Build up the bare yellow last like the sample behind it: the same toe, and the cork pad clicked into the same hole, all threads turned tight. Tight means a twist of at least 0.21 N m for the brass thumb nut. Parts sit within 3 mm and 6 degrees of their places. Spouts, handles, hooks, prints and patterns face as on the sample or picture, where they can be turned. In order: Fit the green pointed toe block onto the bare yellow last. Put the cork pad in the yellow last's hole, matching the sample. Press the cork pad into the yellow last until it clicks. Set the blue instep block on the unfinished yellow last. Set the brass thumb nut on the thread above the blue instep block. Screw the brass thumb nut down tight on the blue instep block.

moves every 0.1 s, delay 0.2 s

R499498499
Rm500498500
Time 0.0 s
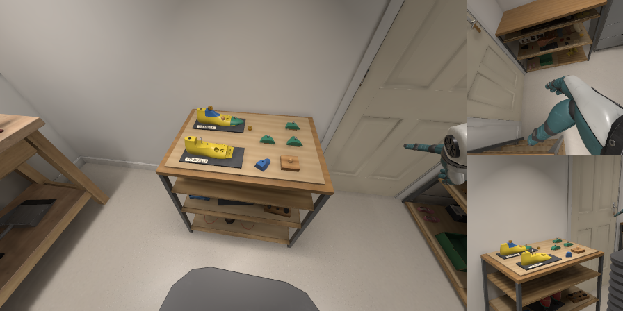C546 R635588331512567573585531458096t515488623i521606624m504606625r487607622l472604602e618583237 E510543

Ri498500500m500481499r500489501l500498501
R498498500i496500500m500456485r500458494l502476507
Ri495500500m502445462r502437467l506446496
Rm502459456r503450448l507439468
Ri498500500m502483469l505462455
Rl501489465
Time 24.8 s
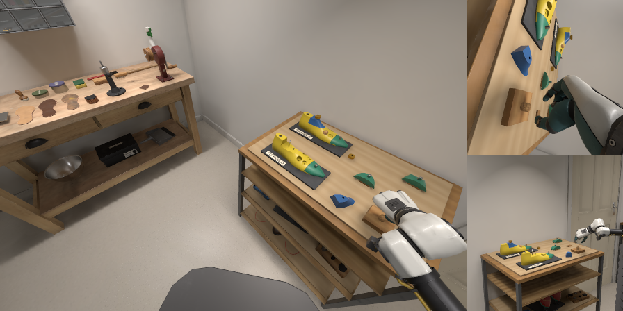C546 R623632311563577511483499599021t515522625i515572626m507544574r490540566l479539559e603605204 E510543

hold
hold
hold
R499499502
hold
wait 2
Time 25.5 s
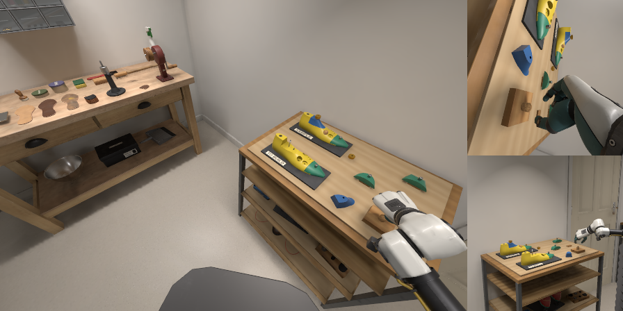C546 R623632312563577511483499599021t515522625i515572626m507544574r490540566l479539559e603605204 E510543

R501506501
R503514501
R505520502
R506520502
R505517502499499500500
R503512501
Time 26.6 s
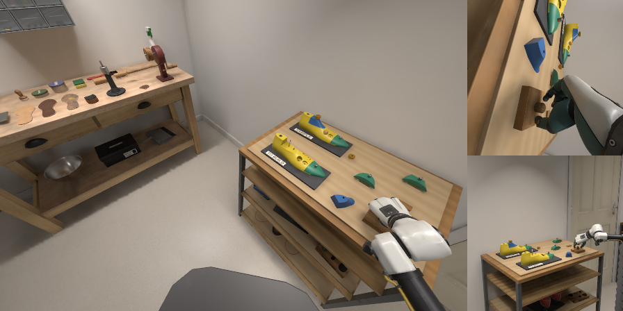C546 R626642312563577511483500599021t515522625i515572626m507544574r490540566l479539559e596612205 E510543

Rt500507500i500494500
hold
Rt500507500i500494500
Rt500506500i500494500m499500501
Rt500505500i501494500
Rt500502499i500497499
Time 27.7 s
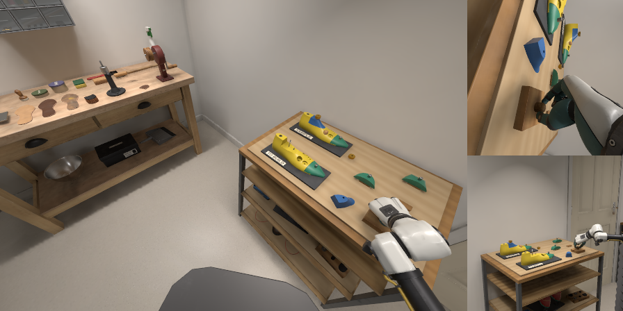C546 R626642312563577511483500599007t515531625i515563625m506544572r490540564l479539558e596612205 E510543

Rm500500497r500500497
Rm500500497r500500497l500500498
Rm500500497r500500497l500500498
hold
R499497500m500500497r500501498l500501498
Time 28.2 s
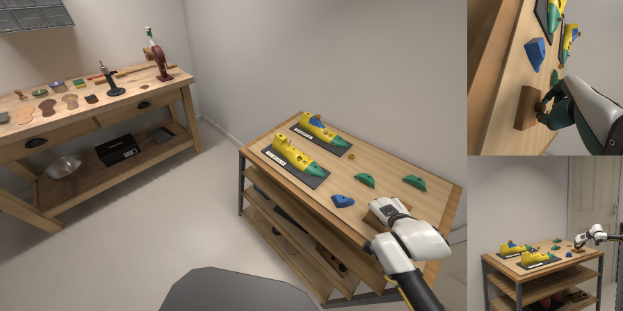C546 R626642312563577511483500599007t515531624i515563625m506544567r491540559l479540553e596612205 E510543

R499490500
R497481502500499500500m500500497r499501498
R488475512500494500500
R478473524500488500500m500501498r499501499l500501499
R469475535500483500500
R465479539500480500500
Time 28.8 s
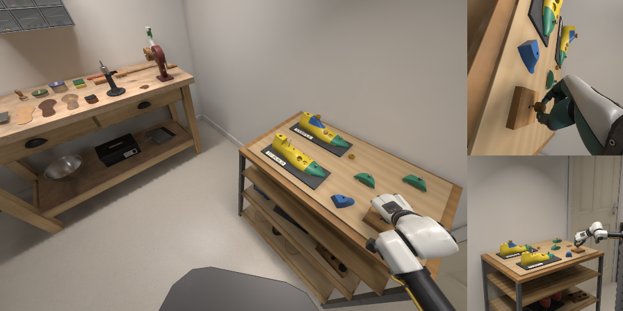C546 R625637314563577513480500598007t515531624i515563625m506544564r490541557l479541552e599610206 E510543

R463482541500479500500t501512497r500502499
R464485541500479500500
R464486541500479500500
R464488541500478500500
R464488541500478500500
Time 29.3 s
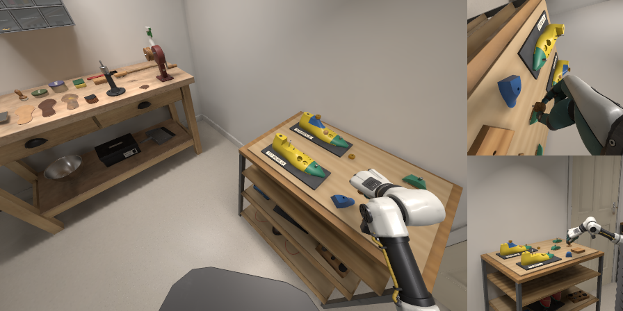C546 R609627333556577532451500587008t515531624i515563625m506545563r490543556l478542551e587622227 E510543

R464490541500479500500
R464492540500479500500
R465494540500479500500
R465495540500479500500
R465497540501479501500
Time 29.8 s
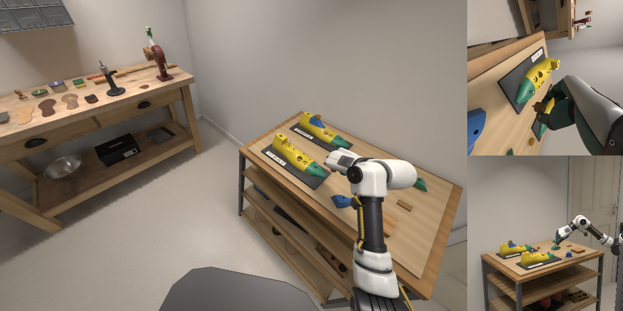C546 R590623356539577551421500561008t515531624i515563625m506545563r490543556l478542551e571623256 E510543

R465503539501479501500
R468510536500481500500
R477517525500487500500
R488520513500493500500
R496514503
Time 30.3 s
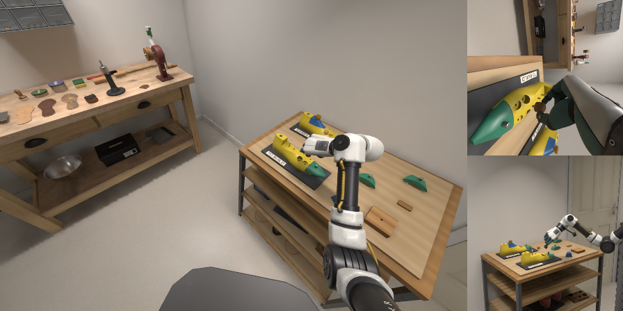C546 R575624374521577560406500533008t515531624i515563625m506545563r490543556l478542551e563617272 E510543

hold
R499499499
hold
hold
hold
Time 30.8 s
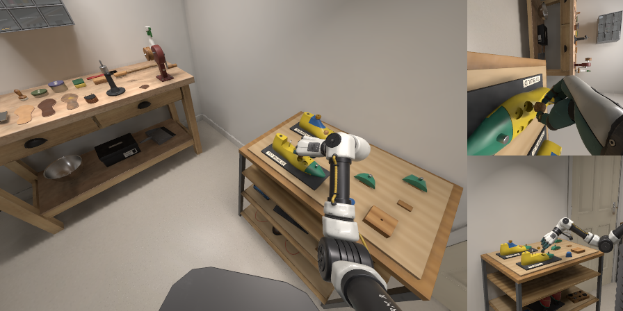C546 R571630378517577561404500527008t515531624i515563625m506545563r490543556l478542551e561616274 E510543

hold
R499497498
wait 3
R500501498503500500500
R501504498505500501500
R502507497506500501500
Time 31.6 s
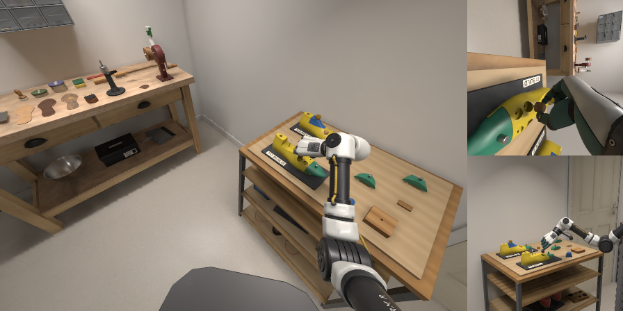C546 R571630378517577561404500527008t515531624i515563625m506545563r490543556l478542551e561616274 E510543

R501507498506500501500
R500507498505500501500
R499508499
R499507499
R499507500
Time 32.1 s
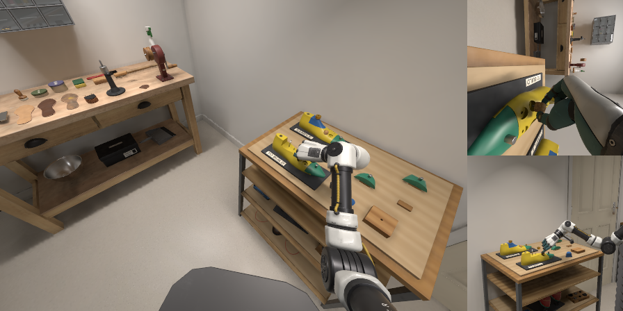C546 R572634377516571568404496527008t515531624i515563625m506545563r490543556l478542551e563619268 E510543

hold
Rt502512496
hold
hold
Rt501506499i501494499
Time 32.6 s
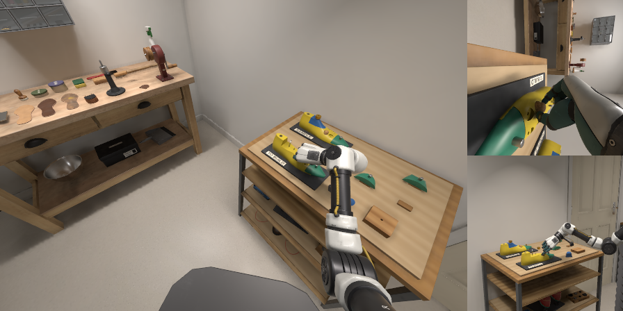C546 R572637377516571568404495527008t515531624i515563625m506545563r490543556l478542551e563619268 E510543

Rt499500500i500499500
Rt499498500i500502500
Rt500496500i500503500
hold
Rt500497500m500500501
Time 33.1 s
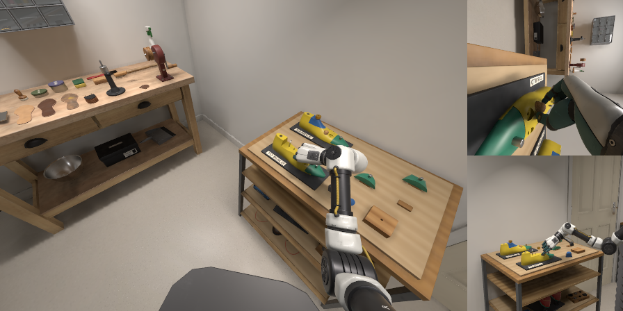C546 R572636377516571568404495527010t515530625i515565626m506545563r490543556l478542551e563619268 E510543

Rm500499505r500499502l501498502
Rm500498507r500498506l500498505
R498494499m500499507r500498504l501498505
R498486499r500497504l500499503
R499480499497502501500t500505500i500494500m500500505r500499506l501500504
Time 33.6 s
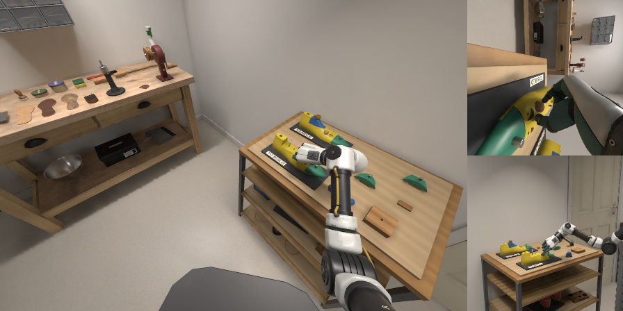C546 R572636377516571568404495527014t515526624i515567626m506544567r490542558l479540553e563619268 E510543

R499480500493505503500m500500504l500500504
R499484501490508506500t500505500i500494500
R499488502488510507500t499504500i500494500
R499491502487511507500t499504500i500494500
R499494502486511507500t500504500
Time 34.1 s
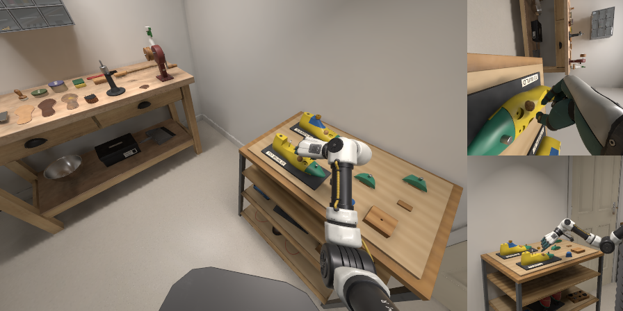C546 R572630377517577562406494533007t516531624i516562626m506543574r490540566l478539560e562617272 E510543

R499496502486511508500t500505500
R499496502487511508500t501505499i501494498m500500499r500500499l501500499
R499496502487511507500t500502500i500500499m500501500r500500499l501500500
R499497501486511507500i500501500r501500500
R500498502486511507500m500500501r500500501
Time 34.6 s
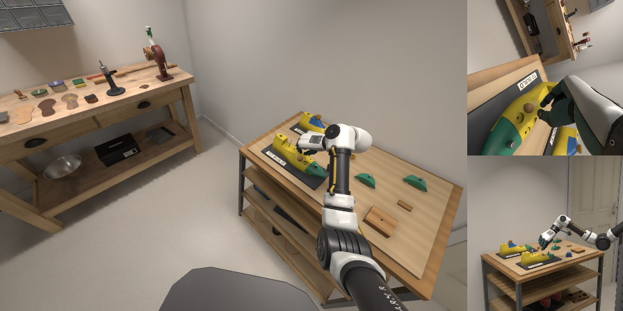C546 R573628378515591539415491552000t515537624i516555625m506543574r490540566l479539560e561611279 E510543

R500500502486511508500
R500500502487511508500
R500501501487511507500
R500502501488510506500
R500503501490508505500
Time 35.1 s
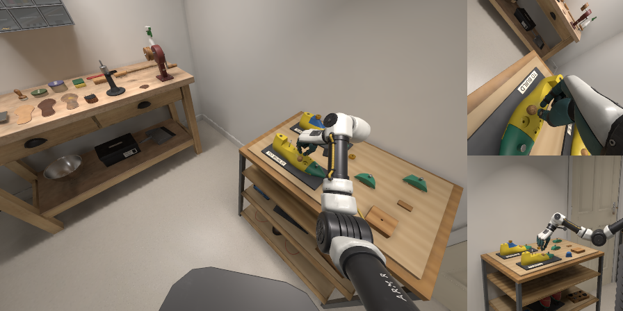C546 R573629378506599513429495570000t515537624i516556625m506544575r490540566l479539560e561602287 E510543

R500505500494505503500
R499508500
R499511499
R499511498
R500509498
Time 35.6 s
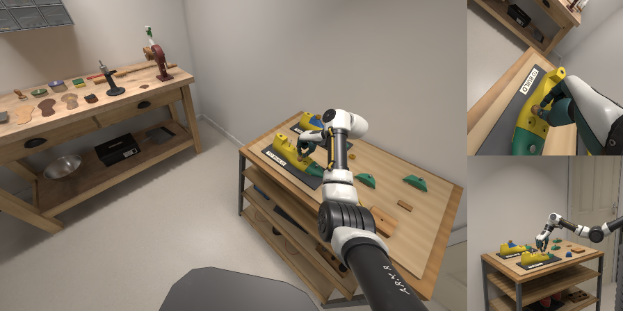C546 R573632378500600500436500577000t515537624i516556625m506544575r490540566l479539560e561599289 E510543

R500510497
R501512497499500500500
R501513497
R501514497
Rt500501500
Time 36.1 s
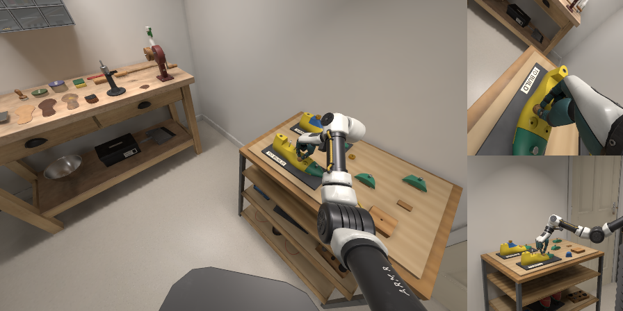C546 R573635379500600502436499577000t515537624i516556625m506544575r490540566l479539560e562600290 E510543

R500510497
R500502498
R500493498
R499482499
R499470499
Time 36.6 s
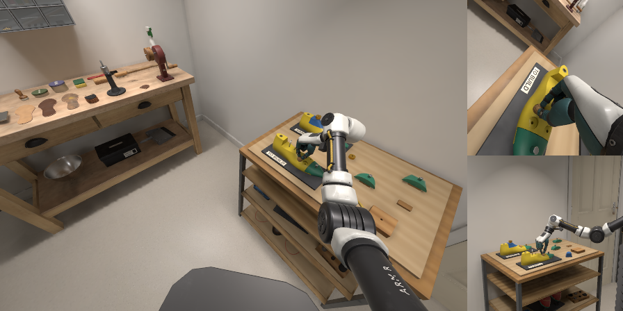C546 R573635379500600501436499577000t515538624i516556626m506544575r490540566l479539560e562600290 E510543

R498462499
R498465498
R498474498t500499500
R499484499
hold
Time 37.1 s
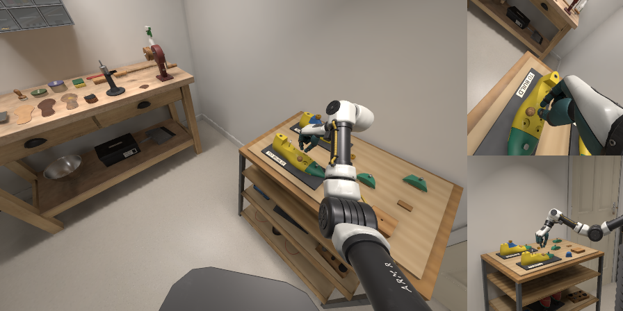C546 R573621378500600500436500577000t515538624i516556626m506544575r490540566l479539560e562596292 E510543

R499497499
hold
hold
hold
hold
R498499499
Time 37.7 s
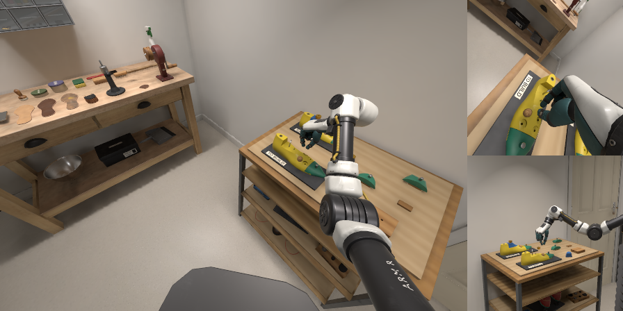C546 R573619378500600500436500577000t515537624i516556626m506544575r490540566l479539560e562595292 E510543

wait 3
Rt500499500i500503500
Rt500489502i500515503m499501511
Rt500471503i501533503m498514534
Rt500458500i503538500m499543547
Rt500462496i507533495m501557536
Ri507519496m502544515
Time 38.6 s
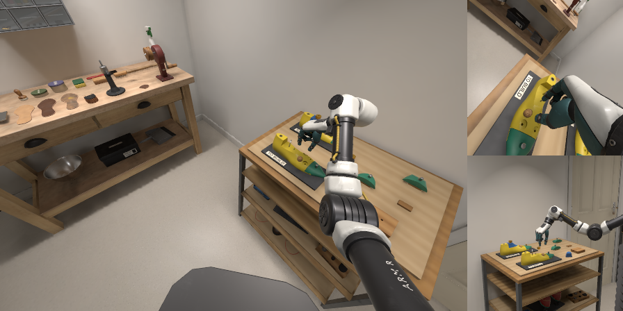C546 R572619378500600500436500577047t515511628i517587628m504558610r490540566l479539560e562595292 E510543

Rm502525501
hold
Rm500505500
R500499498t500510501i500494501m500493500
R503500490501503497500t500517501i500488501m500487500
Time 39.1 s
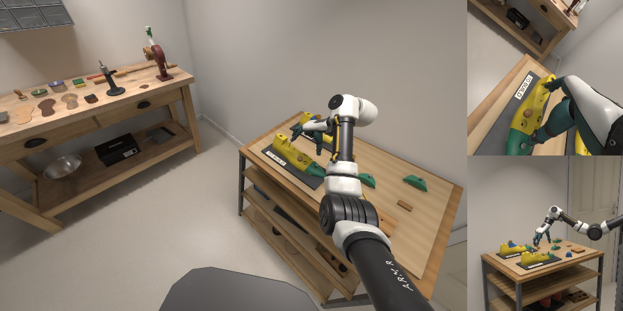C546 R572619378500600500436500577096t515488623i524605624m507606625r490540566l479539560e562595292 E510543

R507503480503507494500t500516501i500487500m500488500
R512506468505510490500t500512500i500489500m500488500
R516508461506513487500i500496500m500494500
R517509457506514486500t501515500i499494501m500493500r500500499l500500499
R517509457506515486500t500501500i500496500
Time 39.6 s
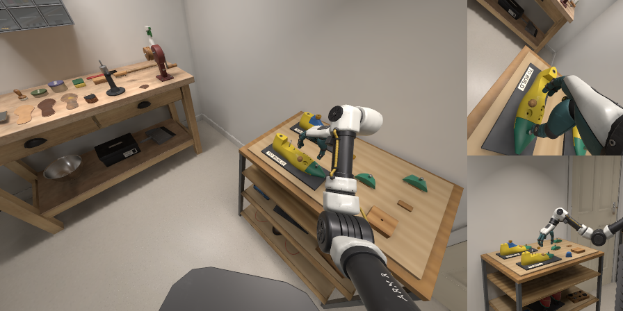C546 R578621368512599505446502584066t515508624i524589626m507589625r490540566l479539560e561609282 E510543

R518510457505515486500
R518511458505515486500i500498499
R518512458506514486500r500500501l500500501
R519513458506514485500
R519515459505514485500
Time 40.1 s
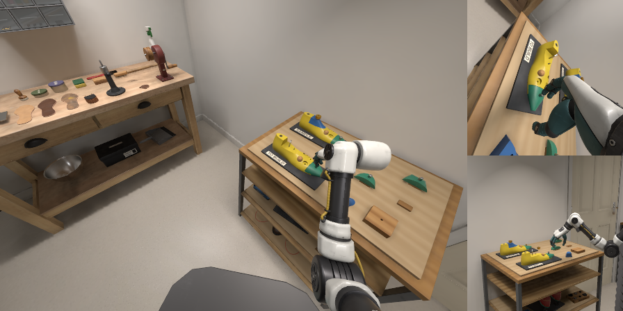C546 R588627347537593509470503595060t515509624i523584625m506585625r490540566l479539559e556625261 E510543

R519517462505514486500
R515518473504510491500
R510517485502505495500
R505510495
R501504498500501499500
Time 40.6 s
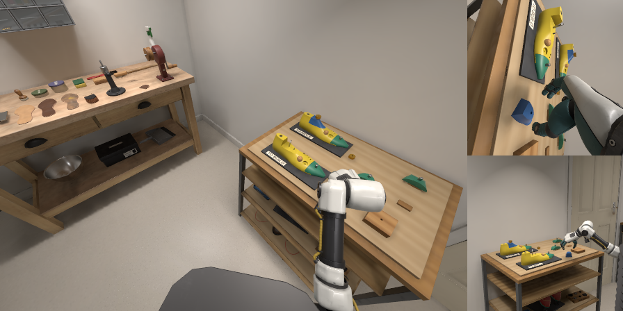C546 R597634332554584507488499599060t515509624i523584625m506585625r490540566l479539560e551632244 E510543

hold
hold
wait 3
R500499501
hold
hold
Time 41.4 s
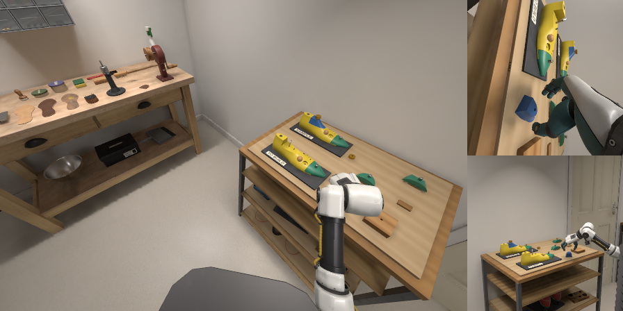C546 R597636331555583507489499599060t515509624i523584625m506585625r490540566l479539560e551633241 E510543

hold
R501505499
R503513500
R505520500
R506520500500500499500
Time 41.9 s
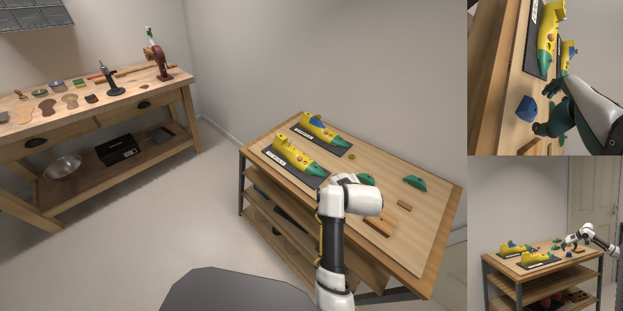C546 R598638332555583507489499599060t515509624i523584625m506585625r490540566l479539560e552633240 E510543

R504517500
R503512500
R501505500
R500501499
hold
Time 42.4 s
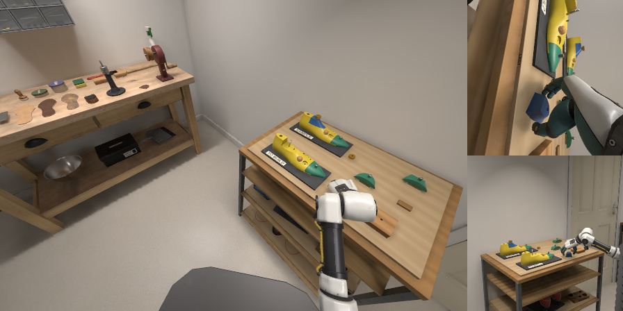C546 R601647332556583506489500599060t515509624i523584625m506585625r490540566l479539560e554633236 E510543

Rt500505500i500495500m500495500
hold
Rt500505500i500495500m500495500
Rt500504500i500495500m500495500
Rt500504500m500495500
Rt500504500i500496500m500495500
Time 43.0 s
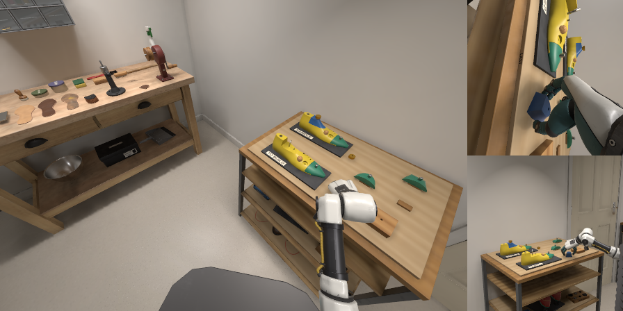C546 R601647332556583506489500599051t515514624i523579625m506580625r490540566l479539560e554633236 E510543

Rt500504500i500496500m500495500
Rt500504500i500496500m500495500
Rt500504500i500496500m500495500
Rt500499500i500501500m500495500
Rm500495500
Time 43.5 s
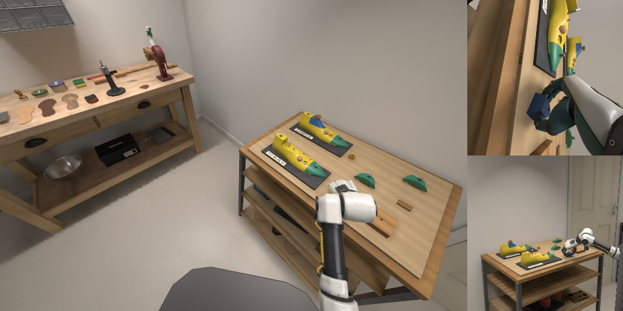C546 R601647332556583506489500599038t515519624i523573625m506571625r490540566l479539560e554633236 E510543

Rm500495500
Rt500502500m500499500
Rt501509499i500496500m500498499r500500498l500500499
Rt501512498i500495499m500497498r500500497l501500497
Rt500510498r500500497
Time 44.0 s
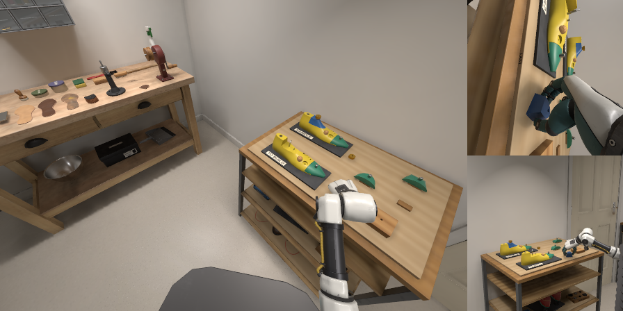C546 R601647332556583506489500599038t515518624i523574625m506567626r490540566l479539560e554633236 E510543

Rt500510498i500496499m500495498r500500497l501501497
Rt500512498i499494499m499493498r500500497l501500497
Rt501513498r500500497l501500498
Rt501514497i499493499m500492497r500500497l500500498
Rt501515497m500492497r500500497l500500498
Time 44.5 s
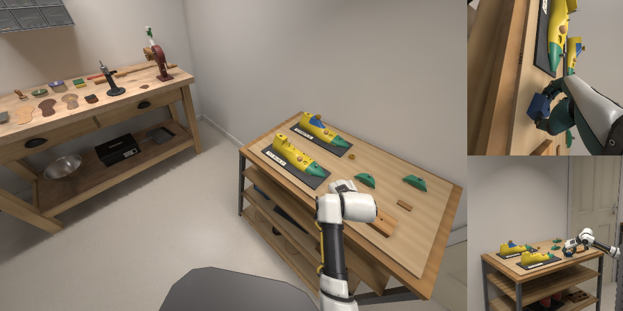C546 R601647332556583506489500599034t515521624i524573625m506567625r490540561l479539555e554633236 E510543

Ri500492499l500500498
R499493500t501516497m500491497r500501498l500501498
R499484500i499492499
R499469500t501517496l500501499
R499454500r499501499l500501499
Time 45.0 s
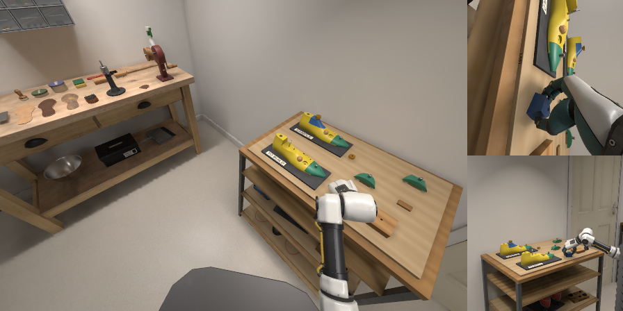C546 R601647332556583506489500599034t515521624i524572625m506566625r490540558l479540553e554633236 E510543

R499449500t502520496i499491498m499490497
R499455499r500501499l500501499
R498470499t502520495m499490496r500501499
hold
R499495500
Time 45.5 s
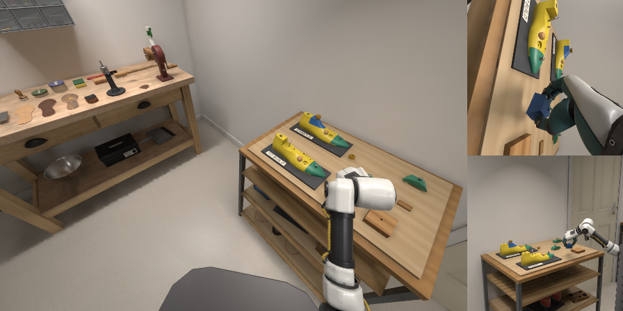C546 R601626332556583507489500599033t515521624i524572625m506566625r490542557l478542551e557631246 E510543

hold
hold
B500500501
B503503509
B509509525
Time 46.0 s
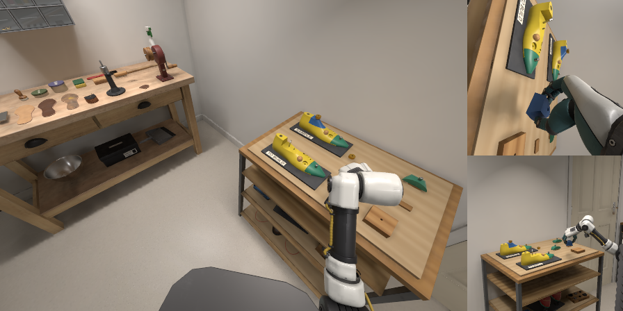C546 R601625332556583506489500599033t515521624i523572625m506566625r490542556l478542551e558631247 E510543

B516515542
B520521556
B523525566
B524525569
B524524567
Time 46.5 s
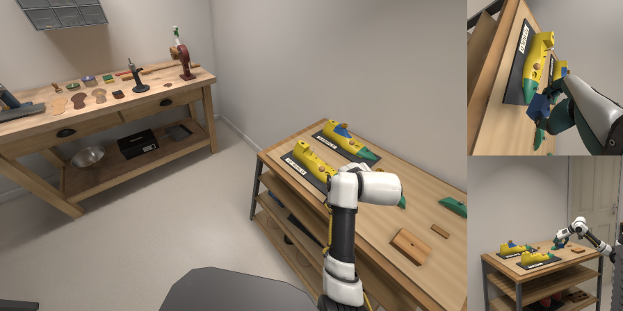C546 R600625332556583507489499599033t515521624i523572625m506566625r490542556l478542551e558631245 E510543

B521521559
B516517547
B510511530
B504504513
Rt500520496i499490498r500501500
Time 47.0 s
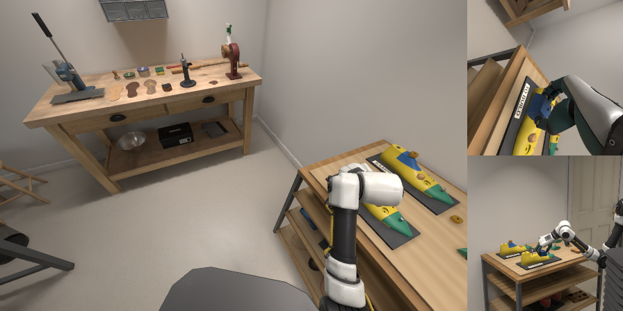C546 R601625331556583506489500599033t515521624i524572625m506566625r490542556l478542551e558630245 E510543

hold
hold
hold
hold
hold
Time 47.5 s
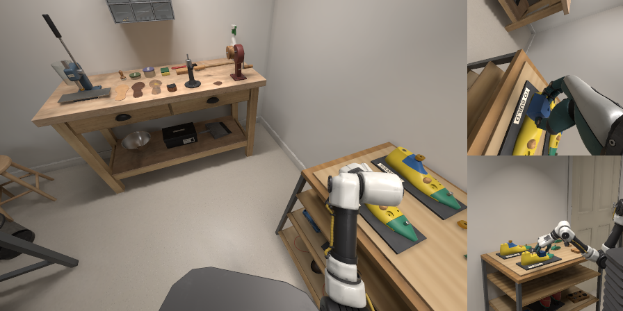C546 R601625332556583506489500599033t514521625i523571625m506566625r490543556l478542551e557631247 E510543

hold
hold
E497500
E482499
Rt502520495m500491497 E454496
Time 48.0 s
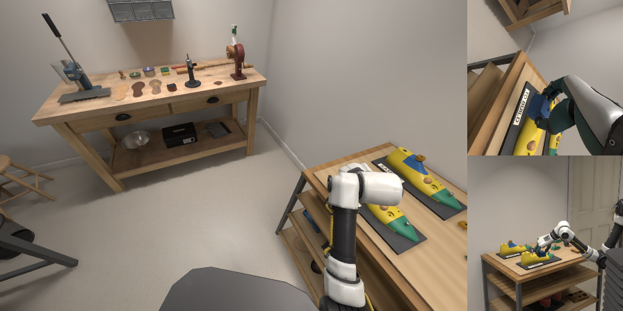C546 R601625332556583506489500599033t514521625i523571625m506566625r490543556l478542551e558631247 E510543

E420493
E388491
E364489
E352488
E352488
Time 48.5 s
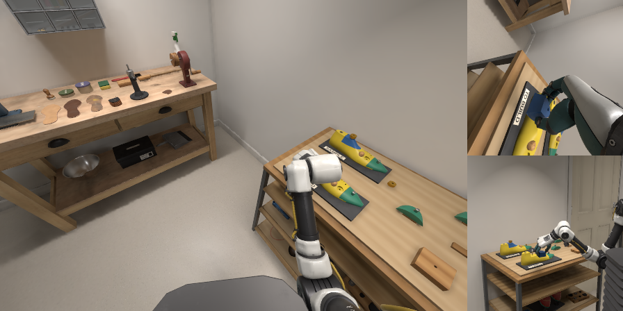C544 R561625360550583524457500590033t514521624i524571625m506566625r490543556l478542551e549631265 E490542

E365489
E390491
E424494
hold
hold
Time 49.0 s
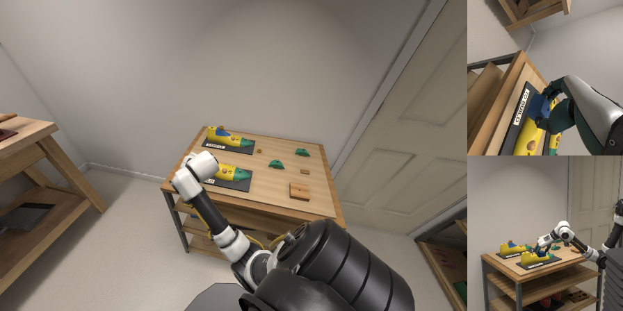C540 R463627369523583551409500541033t514521624i524571625m506566625r490543556l478542551e514633289 E450539

hold
hold
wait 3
R500495501500504500500t503520495
R500493505500509500500
R499489510500514500500
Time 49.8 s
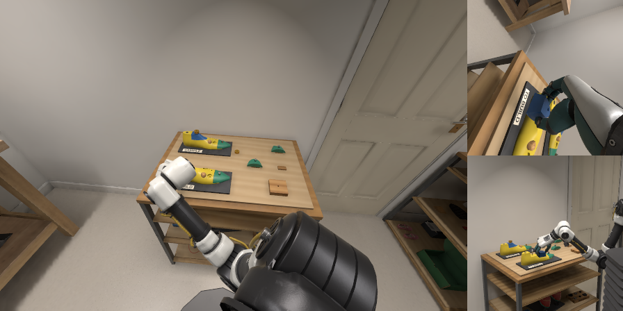C539 R449627364518583553405500532033t514521624i524571625m506566625r490543556l478542551e508633290 E444538

R499488513500518500500
R499486514501520500500
R500486513501520500500
R500486513501520500500
R500487514500520500500
